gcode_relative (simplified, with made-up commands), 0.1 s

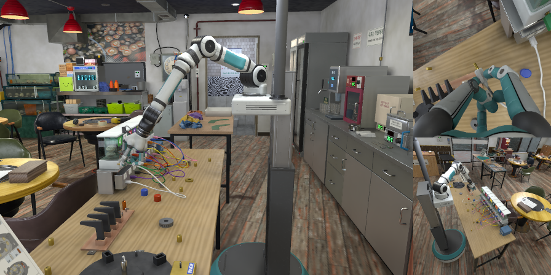R 628 448 1013, 51 10 -85, -84 -17 -52, 39, tips 0 28 100, 14 -1 145, 16 22 108, -16 22 108, -13 -1 144. Base. Camera 93 1765 1418, 12 -97 -21, -99 -12 -1

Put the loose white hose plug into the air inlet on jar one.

G91 G1 X-0.5 Y-9.5 Z22.6 A0.1 B0.0 C-1.0 S38.3
